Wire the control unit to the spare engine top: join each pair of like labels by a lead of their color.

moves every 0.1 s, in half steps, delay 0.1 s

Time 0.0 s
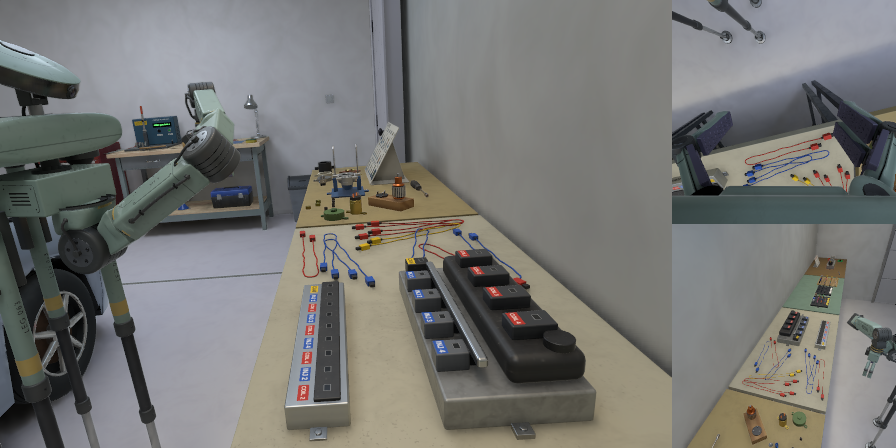C516 R406552573500600500528500596120e431524493

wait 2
R496502504502502502500
R490506508504506506500
R482510511506510512500e502504496
R475512517507514516500e502504492
R467512523509518520500e502504492
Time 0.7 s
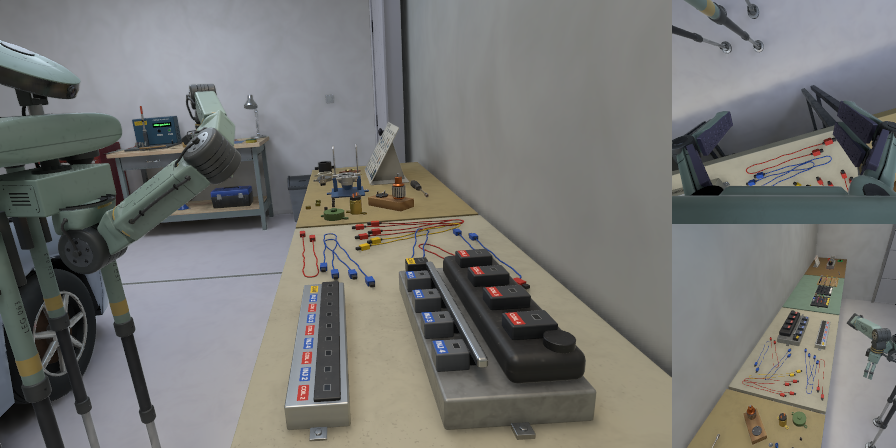C516 R402554576491599505536499593120e431524492

R459510527511522526500e504508490
R453510530513528532500e506512486
R449506534513534538500e507514484
R445502540511538544500e507514484
R442494544508542550500e507514482
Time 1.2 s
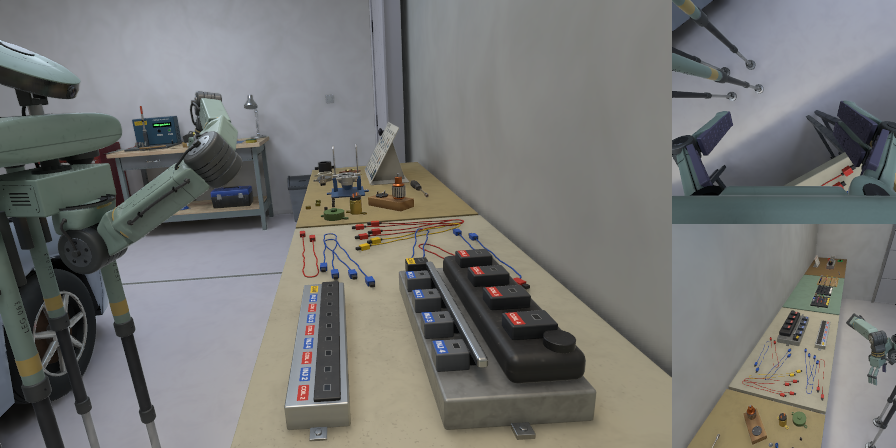C516 R390556584467593519558504582120e432527489

R442484546506548558500e509518480
R446474550504554564500e509520476
R452462554500558570500e509522476
R462454557495560576500e509522474
R478446561493564584500e509526472
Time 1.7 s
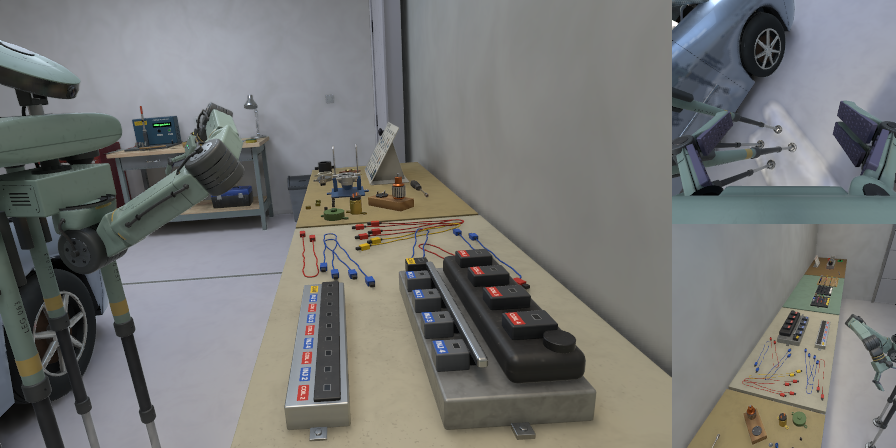C516 R377549597437564543576543548120e434530485

R498438564489566590500e507524470
R522436563485566594500e507526472
R544440561481566597500e507526472
R568448558479566603500
R592458551478564605500
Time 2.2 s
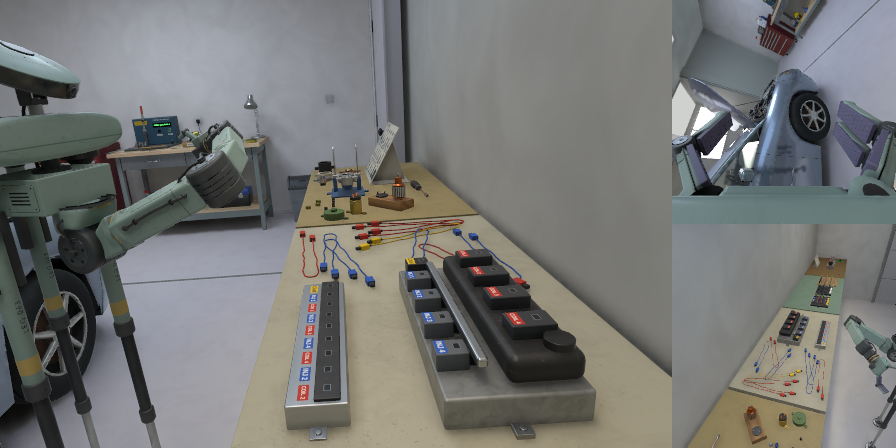C516 R386532615441513580519598498120e435536478

R615468544480566605500
R629480530485564602500
R638490515491562594500
R644500497495562586500
R641510479498562574500
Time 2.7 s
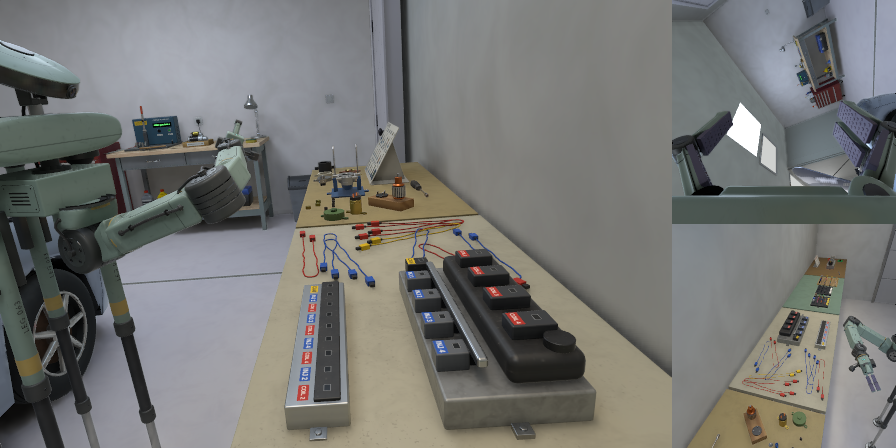C516 R420529619492492599437578501120e436543470

R637522465498562570500
R628536452498560566500
R620550440496558562500e491512468
R606560432496554558500
R595566423494554554500
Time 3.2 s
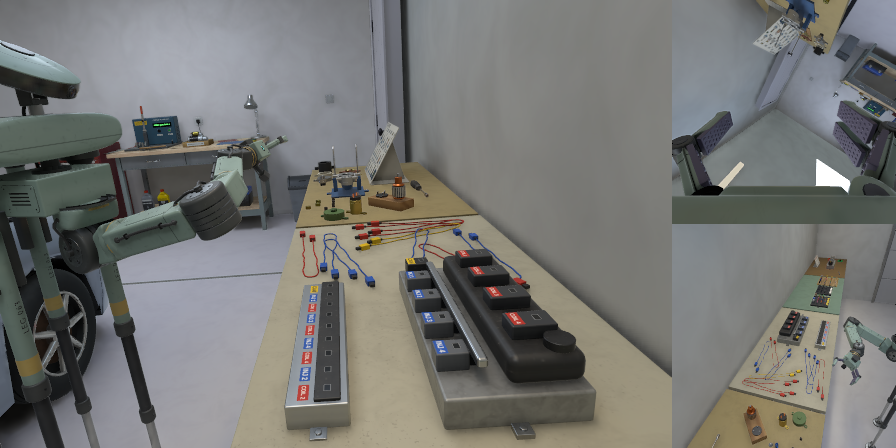C516 R449539607540503592415538536120e434548461

R575570422492550548500
R563572418492548546500e493510478
R549568422493542540500e495514480
R539566423493540536500e495512482
R526560429491536530500e495506484
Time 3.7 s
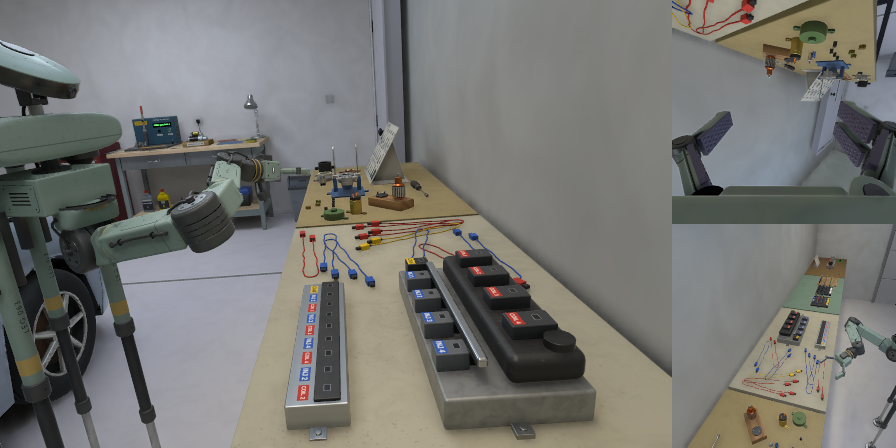C516 R465557586567529569427509568120e432552455

R518550435491532526500e496508488
R512542442493526522500
R508536452493522518500
R505528462494518514500
R501518474496512510500
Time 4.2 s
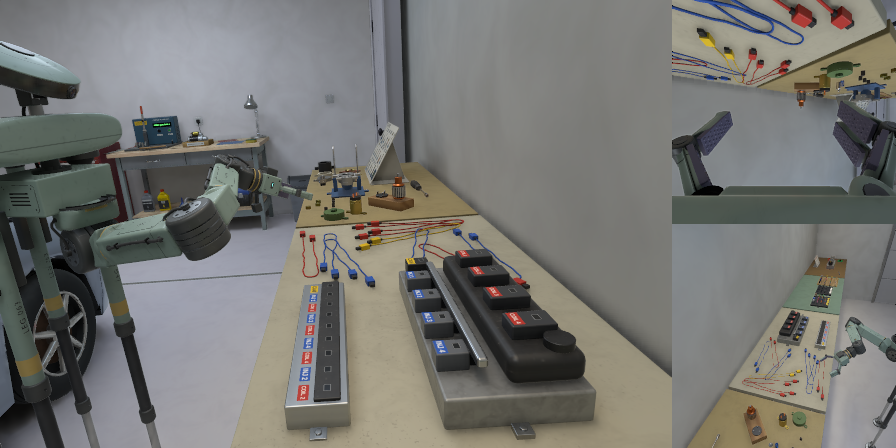C516 R468568572573545551443501582120e431553452

R501512484
R500504494498502502500
hold
hold
hold
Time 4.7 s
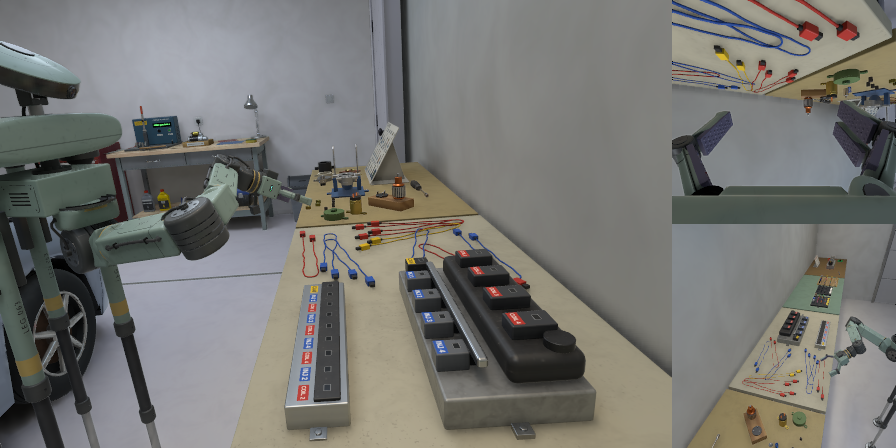C516 R468570570574548548445501584120e431553451

Re504510502
Re516550513
Re525592525
Re527610533
Re521610541
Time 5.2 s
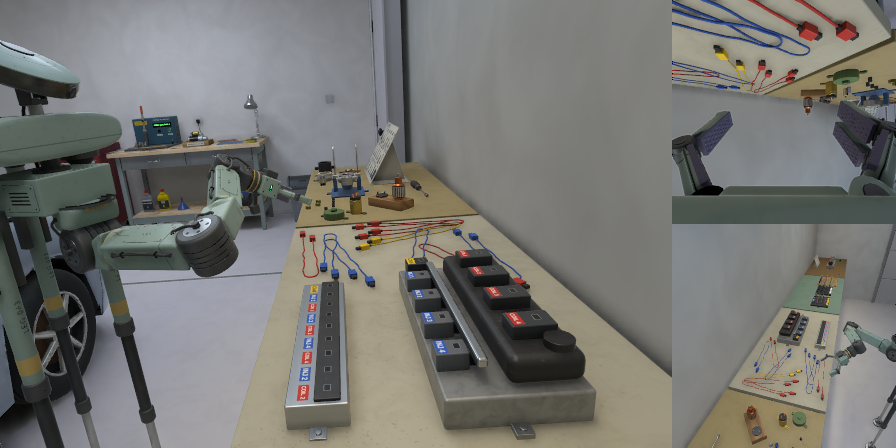C516 R468570570573548548445501583120e435568455

Re516612553
Re510606556
Re504598560
Re498594566
Re494588570
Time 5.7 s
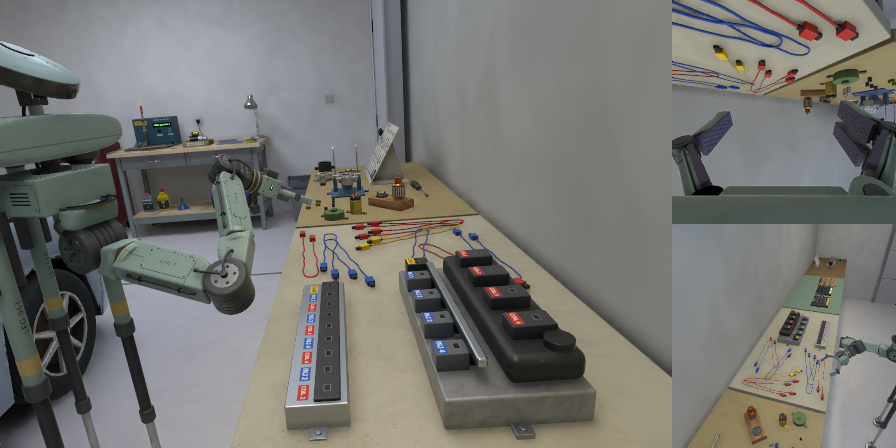C516 R468570570573548548445501583120e437595470

Re488582574
Re483576575
Re479566575
Re477562575
Re473556577
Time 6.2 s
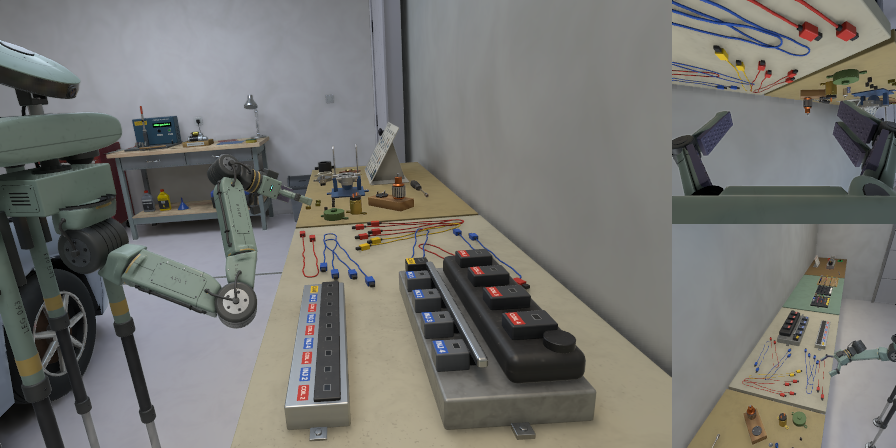C516 R468570570573548548445501583120e432614489

Re471548575
Re469542575
Re468538573
Re466532571
Re466526569
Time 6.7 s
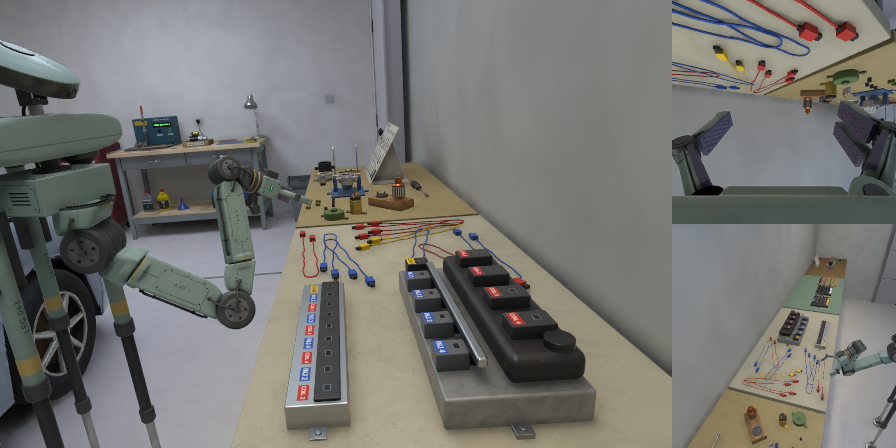C516 R468570570573548548445501583120e424625508

Re468522563
hold
hold
Re496502506
hold
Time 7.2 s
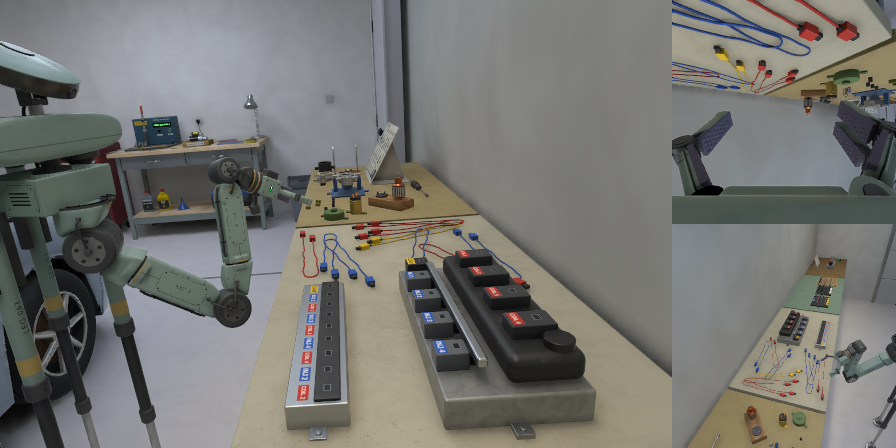C516 R468570570573548548445501583120e420627517

hold
hold
R502498500
R502494502500498496500
R504488504500496494500e500498506
R506482506498494492500e500496514
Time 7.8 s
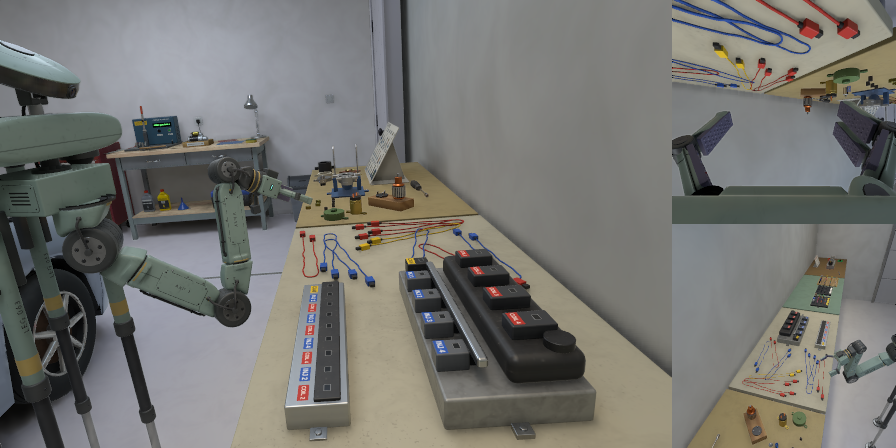C516 R468568570574546549444502583120e419627518

R508474508498492490500e499494518
R510468510498490486500e497494518
R512462510497488482500e497492522
R512458512497488480500e497492526
R514452512497488478500e497490528
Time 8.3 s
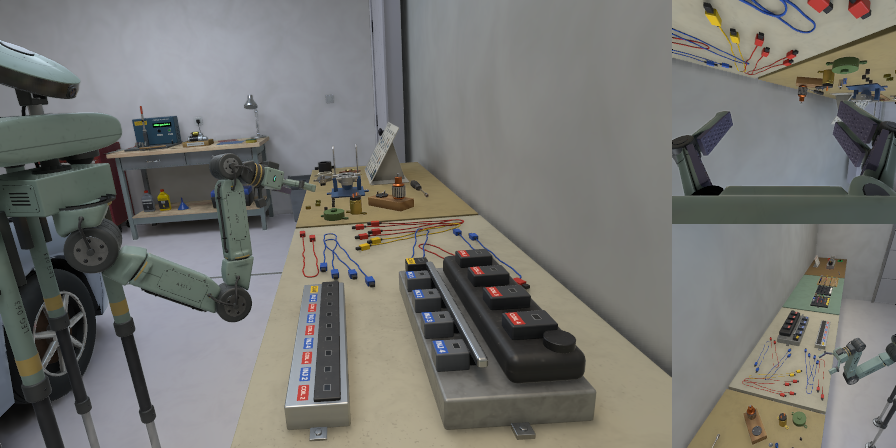C516 R471559573575537555437513576120e419625523

R516448513497488474500e493490532
R518444511495486470500e491490536
R520442511495486468500e489488540
R520440509495488466500e487486542
R522438507495490466500e485486544
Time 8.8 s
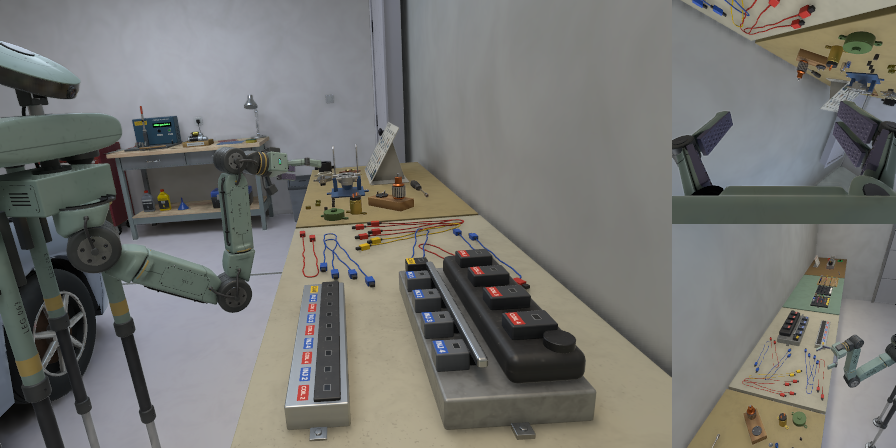C516 R475545576575521563434532568120e417622533

R524438503493492464500e482484547
R526442501493494462500e478484549
R528446499493496460500e472486551
R532452499493498460500e468484553
R534458497491502460500e464484555
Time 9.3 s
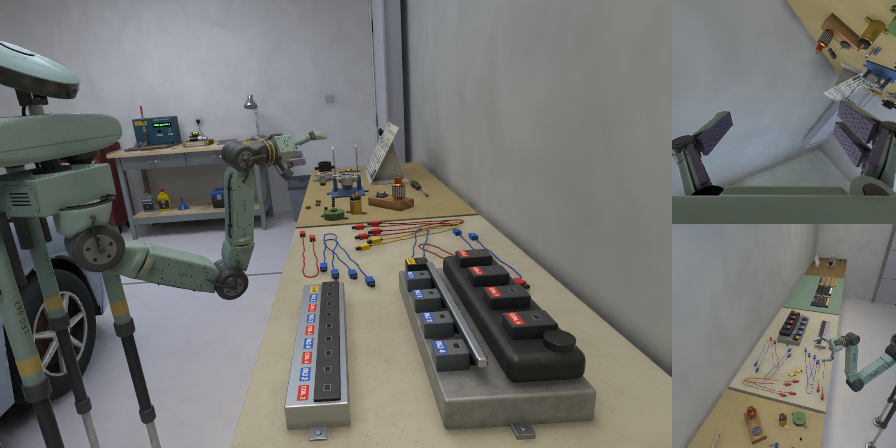C516 R484529576575498566448559561120e411617546

R536468495489506462500e460484555
R538480495489508462500e456482555
R542492495487512464500e448482556
R546506500487516468500e444482556
R548516504489520470500e434478560
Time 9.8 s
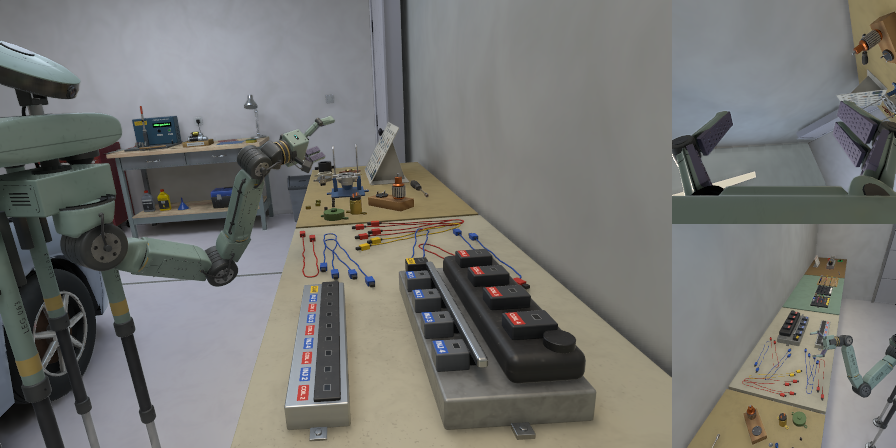C516 R494527575577480561475578557120e400612560

R548526508501522476500e422474563
R542520507522524487500e412468563
R528504499550522500500e412464557
R515484482576518509500e418460549
R507474460596512513500e433458540
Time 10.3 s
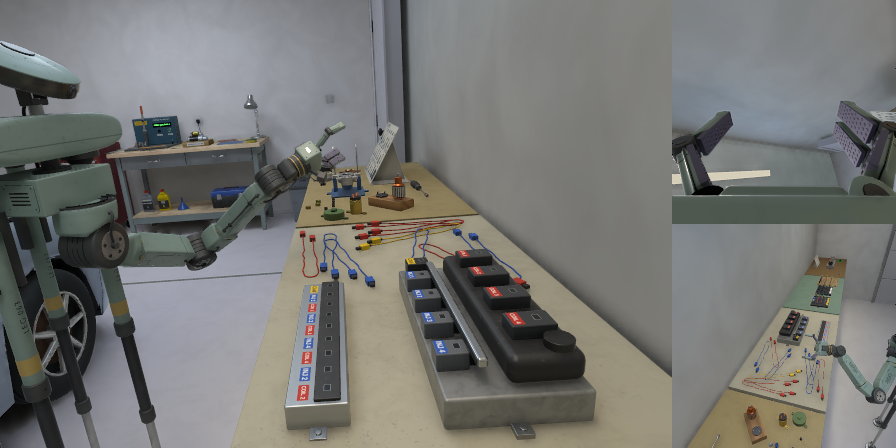C516 R503528574585459534491552585120e380604574

R506472440606508512500e447454532
R509478418608512508500e461450527
R513490402602518505500e477448521
R520508389594524503500e495444516
R526526379580532505500
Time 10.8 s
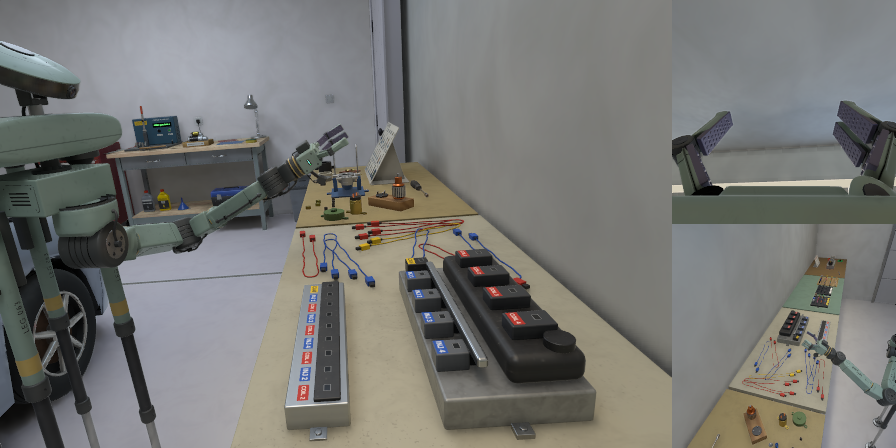C516 R506525554588455486501473596120e372592580

R532542369568542510500
R532556369558548516500
R528568371551550524500e548426496
R522576379547550532500e558422488
R514580394543546537500e559428482
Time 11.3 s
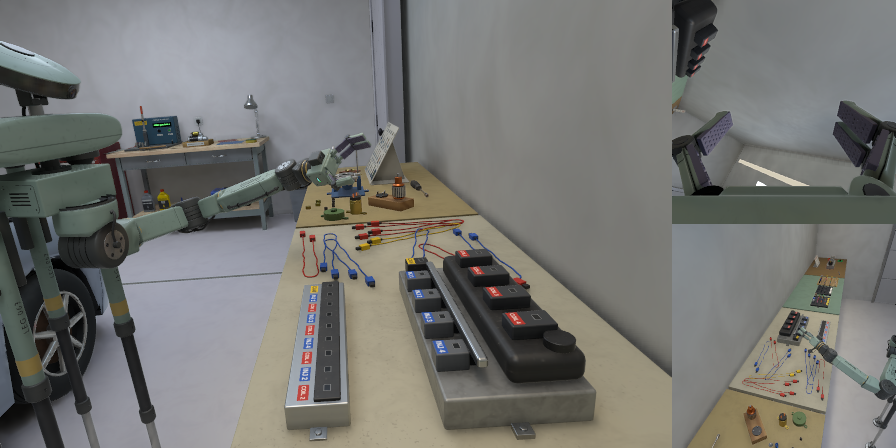C516 R514543519573494432548434558120e382574580

R507582410541540543500e563426474
R500582428541534545500e559426470
R494576448539528545500e557432466
R487566464539522545500e551430464
R485558479541514545500e549434460
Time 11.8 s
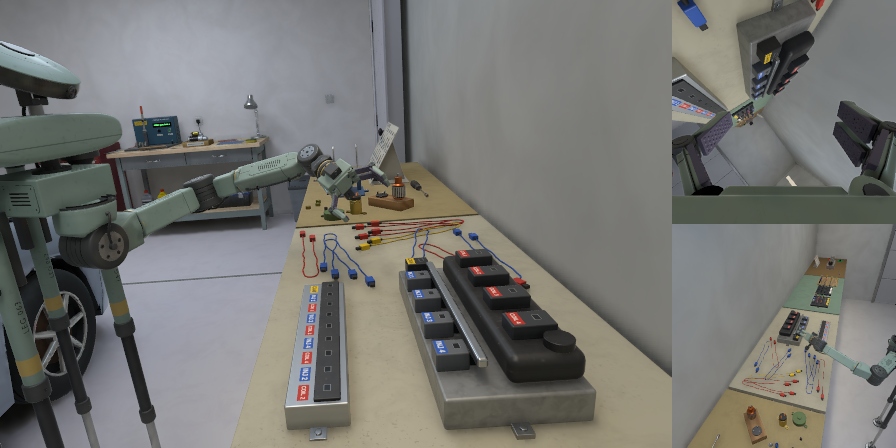C516 R513562504548539422581446522120e397557572

R484546491541510545500e546436455
R482534503539504541500e544442455
R480522511539500539500e536444455
R479514517537496535500e531450457
R479504517535494531500e529452457
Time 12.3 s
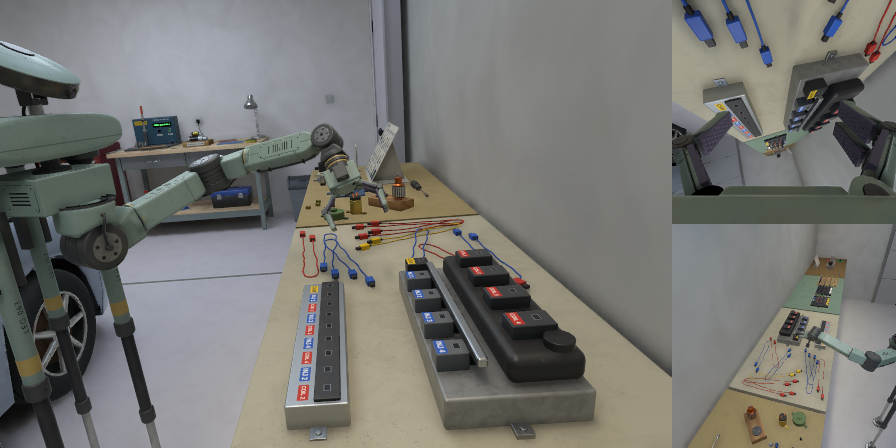C516 R508570505524577440597475506120e407542561

R481496519531494527500e523456459
R481490519529492525500e521462461
R483486519525490521500e517468467
R483484517521492517500e513472470
R485484516520492515500e511476474
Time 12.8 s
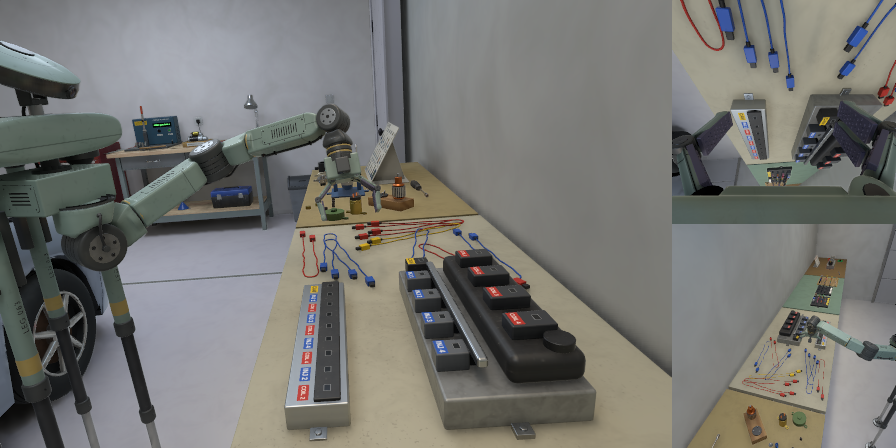C516 R503567511508593464599495510120e412533552

R488486512516494513500e511480476
R492488510514494508500e507484482
R494490508510496506500e504490486
R496492504
hold
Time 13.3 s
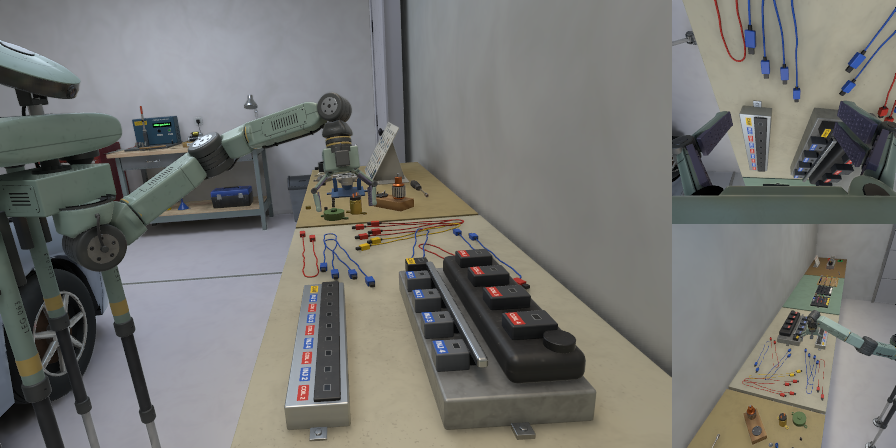C516 R501564513504596472599500513120e414530548

hold
R500506500500500500460
R500514500500498500460e502516510
R500526500500498500460e503528516
R500534500500500500460e503528516
R500542500500500500460
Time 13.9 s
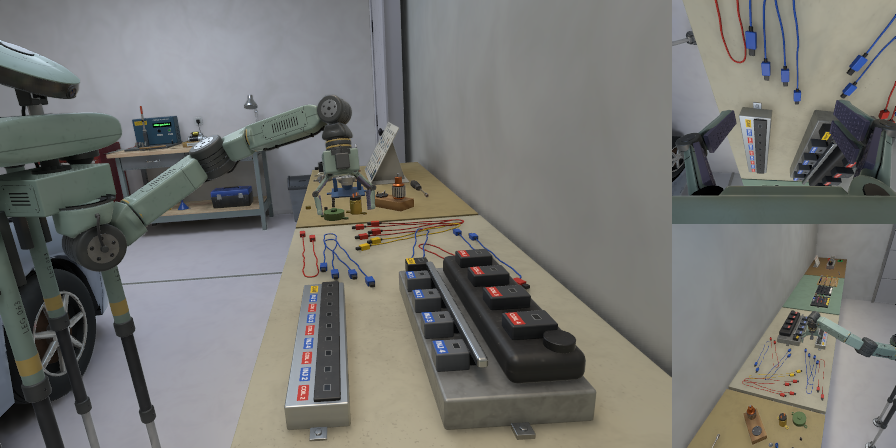C516 R501568513504596473599500514106e414534551

R500542500500500500460
R500546500500500500460
R500544500500500500460
R500542500500500500460
R500534500500500500466
